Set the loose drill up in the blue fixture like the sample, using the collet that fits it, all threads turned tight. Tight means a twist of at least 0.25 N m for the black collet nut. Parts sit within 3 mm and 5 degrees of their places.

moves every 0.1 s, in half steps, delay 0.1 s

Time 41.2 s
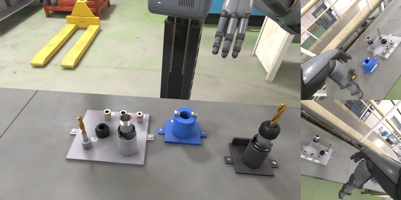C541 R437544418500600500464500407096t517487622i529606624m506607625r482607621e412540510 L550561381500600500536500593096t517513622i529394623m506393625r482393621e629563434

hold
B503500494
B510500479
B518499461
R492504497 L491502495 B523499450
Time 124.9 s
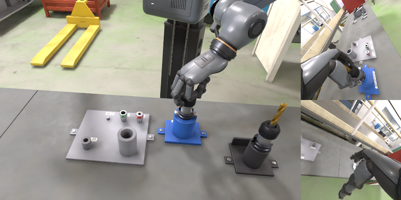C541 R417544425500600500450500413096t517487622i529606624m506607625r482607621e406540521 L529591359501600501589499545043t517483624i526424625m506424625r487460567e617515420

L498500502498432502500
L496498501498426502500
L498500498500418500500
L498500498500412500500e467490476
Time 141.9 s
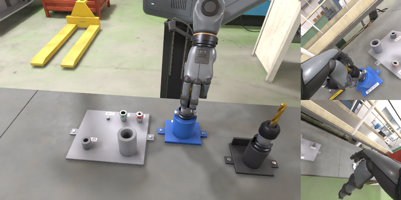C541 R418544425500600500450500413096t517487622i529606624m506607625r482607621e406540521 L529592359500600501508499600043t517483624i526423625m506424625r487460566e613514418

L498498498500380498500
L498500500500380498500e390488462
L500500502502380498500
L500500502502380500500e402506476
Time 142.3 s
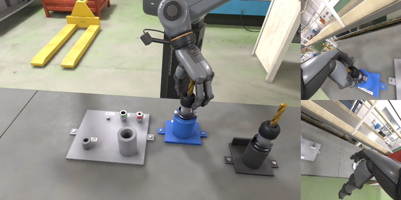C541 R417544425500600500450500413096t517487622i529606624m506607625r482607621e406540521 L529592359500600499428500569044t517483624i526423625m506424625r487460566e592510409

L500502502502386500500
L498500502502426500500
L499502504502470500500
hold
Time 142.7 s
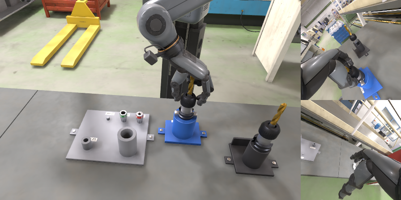C541 R417544425500600500450500413096t517487622i529606624m506607625r482607621e406540521 L529592359500600500401500510044t517483624i526423625m506424625r487460566e576512405

hold
hold
hold
Lt500495500i499505500m500505500
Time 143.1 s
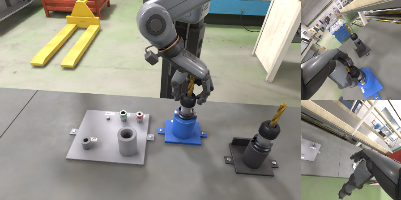C541 R417544425500600499450500413096t517487622i529606624m506607625r482607621e406540521 L529592359500600500400500509044t517483624i526423625m506424625r487460566e576513405

Lt500489500i499511500m500510500
L500498500502502500500t500491499i500505499m500504499
L500498500502508500500t502478494i499509497m500509496r500500497
L498500500500526500500t504464487i499516495m500515493
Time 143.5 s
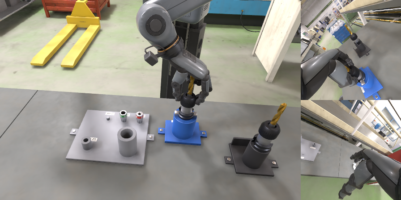C541 R417544425500600500450500413096t517487622i529606624m506607625r482607621e406540521 L529592359500600501401500511036t517480624i526428625m506428625r487460566e576513405

L500498500498548500500t504462485i499518495m500517493r500500497
L502498500498576500500t504462485i498521494m500519493r500500497e552482513
L502498500500598500500m500520493r500500497
L502498500500608500500r500500497
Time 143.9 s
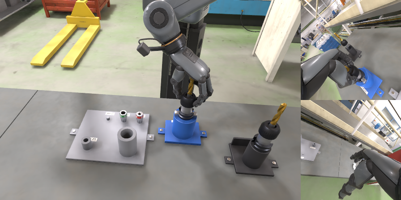C541 R417544426500600500450500413096t517487622i529606624m506607625r482607621e406540521 L528592359500600500415500552033t516477623i526428624m506428624r487459562e582511406

L502498500500610502500t505463486i498520495m500519493r500500497e597500530
L500498500500612502500t504464486i499518495m500518493
L500498500500612500500t504466488m500517494r500499498
L502498500498612500500t504467489i499517496m500516495
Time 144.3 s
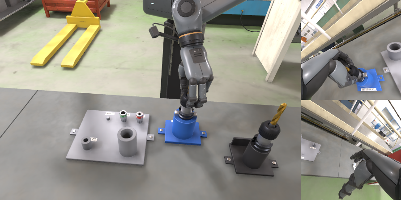C541 R418544425500600499450500413096t517487622i529606624m506607625r482607621e406540521 L528592359501600501480499598033t516478623i526428624m506428624r487459559e601511412

L502498500500608502500t504469490i499516496r500499499e572516543
L502498500500598502500m500515495r500499499
L500498500500588502500t504471490i499516496r500499499
L500498500500580502500t503472491i499515496m500515495r500499499
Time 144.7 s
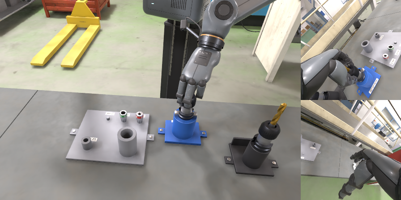C541 R418544425500600500450500413096t517487622i529606624m506607625r482607621e406540521 L529592360501600501554499584033t517478623i526428625m506428625r487458557e617515420

L500498498500572500500t503471491
L500498498500566500500t503470490i499516496
L500498500500566500500e490510487
L500498500500570500500e487526477
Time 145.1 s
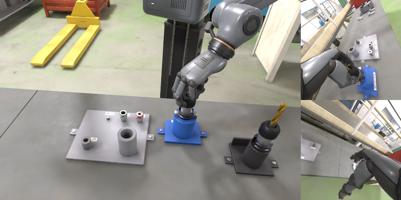C541 R417544425500600499450500413096t517487622i529606624m506607625r482607621e406540521 L529592359500600500589500545033t517478623i526428624m506428625r486457556e618514421

L500498500502576500500e480534470
L500498500502582500500e469538462
L500498500500594500500
L500498502500606500500
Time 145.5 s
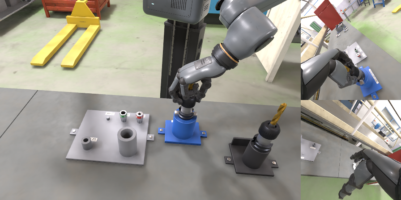C541 R418544425500600500450500413096t517487622i529606624m506607625r482607621e406540521 L529592359500600500599500490033t517478623i526428625m506428625r486457556e614521415

L500498502502612500500
L500498500502614500500
L500498502502612498500e398524461
L500498502500604498500
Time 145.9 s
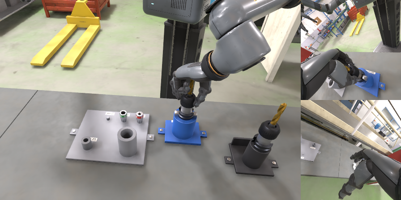C541 R417544425500600500450500413096t517487622i529606624m506607625r482607621e406540521 L529592359499600500560501420033t518478623i526428625m506428625r486457556e598529405

L500498502500566498500
L501498504502526498500
hold
hold
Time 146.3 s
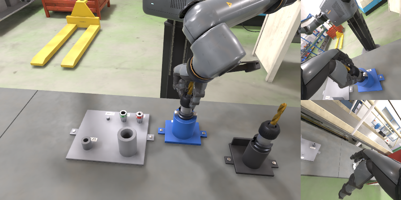C541 R417544425500600500450500413096t517487622i529606624m506607625r482607621e406540521 L529592359499600501525501403033t518478623i526428625m506429625r486457556e585531401

L500498502500542498500
L500498500498580498500e440502492
L498498498500578498500
L500498500500560498500
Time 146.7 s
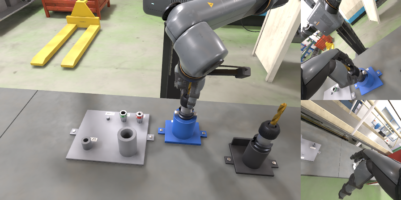C541 R417544425500600500450500413096t517487622i529606624m506607625r482607621e406540521 L528592359499600500490500401033t520478623i526427625m506429624r486457556e579532400

L502498500500550498500t497468489i499518495m500515494
L502498500500542500500t496467488i499518495m500516494e482490500
L500498500500534500500t496466488
L500498500498526498500t497467488e490486501
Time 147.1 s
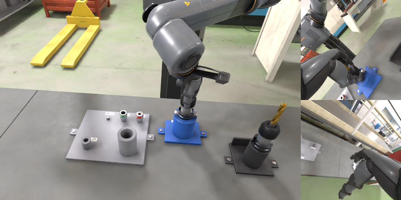C541 R418544425500600500450500413096t517487622i529606624m506607625r482607621e406540521 L528592359499600501457501410033t520477623i526428624m506429624r486457556e573532400

L502498500498516498500
hold
hold
hold
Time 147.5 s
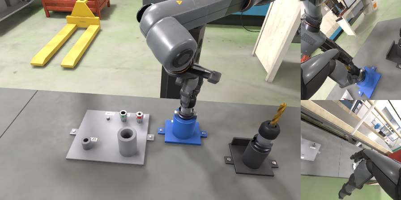C541 R417544425500600500450500413096t517487622i529606624m506607625r482607621e406540521 L528592359500600500450500414033t520477623i526427624m506429624r486457556e572530400

L502500498500516500500t496468488
R502500500 L504500498500530500500e494486503
L504498499500532500500
R500500500 L502500498500526498500
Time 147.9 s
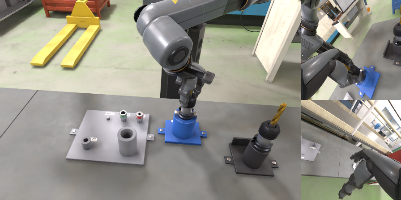C541 R417544425500600499450500413096t517487622i529606624m506607625r482607621e406540521 L528592359500600501440500420033t520477623i526427624m506429624r486457556e572529401

L502500498500518498500t495467488
R502498500 L504498498498510500500
hold
hold
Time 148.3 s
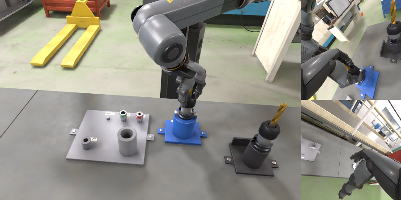C541 R417544426500600499450500413096t517487622i529606624m506607625r482607621e406540521 L528592359500600500433500426033t520477623i526427625m506429624r486457556e572528401

L502500498500518500500t494467488
L502500498500530500500
L504500498498532500500
L505500495498526500500t501469490i499521495
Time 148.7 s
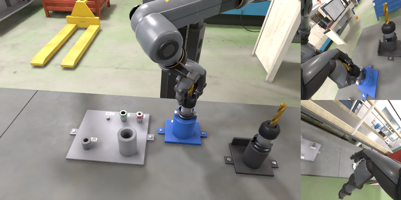C541 R417544426500600499450500413096t517487622i529606624m506607625r482607621e406540521 L528592359500600501424501435030t510475622i526426625m506431624r486457556e572528401

L505500493500516500500t507473491m500512495
L505500491t511478493m500510496
Lt512480494i499519495m500508496
Lt512480495i499518496m500508497e498490502
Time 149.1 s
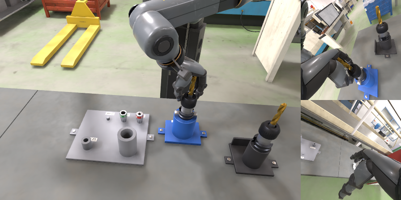C541 R417544426500600499450500413096t517487622i529606624m506607625r482607621e406540521 L528592360500600501418501442025t507472621i526427625m506434623r486457556e572528401

R503500496 Lt512481495m500507498
Lm500506498
Lt509485497i499513497m500504499
L509502489498496498500t503495499i500504499m500501499
L509502489498494498500t499500500i500499500m500499500
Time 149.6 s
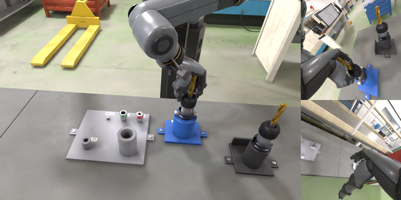C541 R417544426500600499450500413096t517487622i529606624m506607625r482607621e406540521 L528592360500600501418501443026t509473622i526427625m506435623r486457556e572526401

L507502489498492500500t500501500m500498500
L507502491498490500500t501501500i500498500m500498500
L505502493500490500500t501501500i500498500m500499500
R500500500 L501498496500488500500t503506500i501495500m500496500r500501502
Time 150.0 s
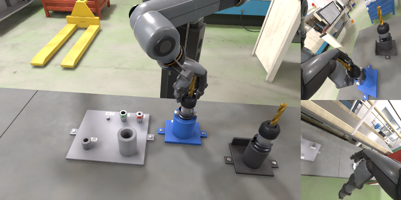C541 R417544425500600499450500413096t517487622i529606624m506607625r482607621e406540521 L528592359500600500421500439032t506477622i526425625m506430624r486457556e572527401

L502480498500484500500t507512501i501490500m500488500r500501505e494486503
R500500500 L502458500500478500500t508519501i501486500m500481500r500502506e491464509
L500436500500472500500t507516501i501487500m500482500r500502506e484446514
L500426502500466500500t504508501i501494500m500491501r500501505e476438517
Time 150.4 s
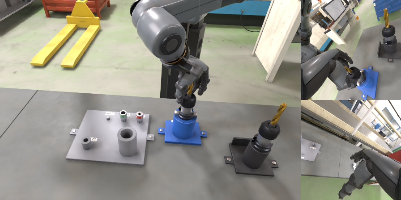C541 R417544425500600500450500413096t517487622i529606624m506607625r482607621e406540520 L529588359500600501429500430056t513489623i527414625m506418624r487459561e571523402

L500422502500464498500t502502500i500500499m500498500e469436524
L500422502500464498500i500502500m500501500r500500502e461436529
L501424506500466500500e464436533
L506428517500464500500r500500501e478438535
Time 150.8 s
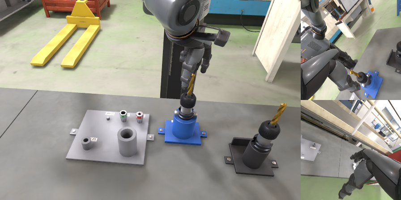C541 R417544425500600500450500413096t517487622i529606624m506607625r482607621e406540521 L529571359501600500449500414071t517497623i528410624m506409624r487460566e565509407

L517436540502464500500e530444528
L526446559502466500500e581456520
L528460557500472500500e591474514
L522472544500480500500e570488513
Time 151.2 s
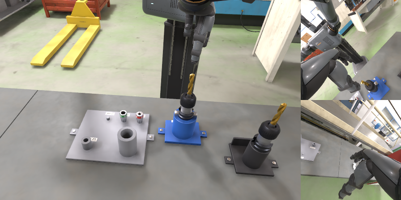C541 R417544425501600500450500413096t517487622i529606624m506607625r482607621e406540521 L531557366500600500474500404071t517497623i528410625m506410624r487460567e570497413

L511486525502490500500e539496507
hold
hold
hold
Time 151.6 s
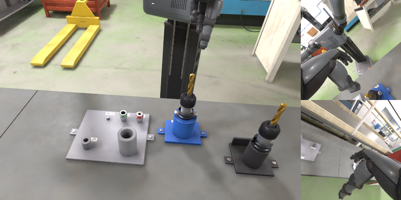C541 R418544425500600499450500413096t517487622i529606624m506607625r482607621e406540521 L534553373500600500483500401071t517497623i528410625m506410624r487460567e580495415

hold
hold
L502498502
L502498500
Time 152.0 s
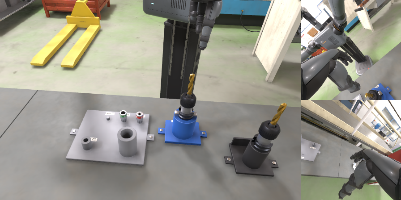C541 R418544425500600500450500413096t517487622i529606624m506607625r482607621e406540521 L534553372500600501483501402071t517497623i528410625m506410624r487460567e580495415

hold
L502500500
hold
hold
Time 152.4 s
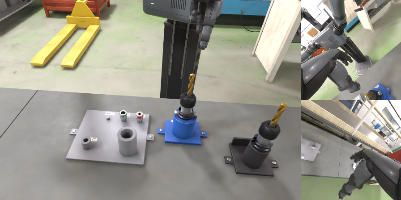C541 R417544425500600500450500413096t517487622i529606624m506607625r482607621e406540521 L534553372500600501483501402071t517497623i528410625m506410624r487460567e580495415

hold
hold
hold
hold
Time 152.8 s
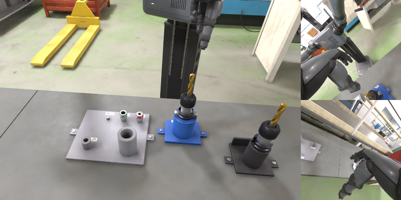C541 R417544425500600500450500413096t517487622i529606624m506607625r482607621e406540521 L535553372500600501483501402071t517497623i528410625m506410624r487460567e580495415

hold
hold
hold
hold
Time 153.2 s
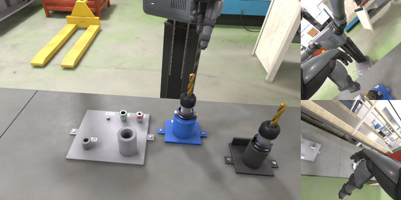C541 R417544425500600500450500413096t517487622i529606624m506607625r482607621e406540521 L535553372500600501483501402071t517497623i528410625m506410624r487460567e580495415

done
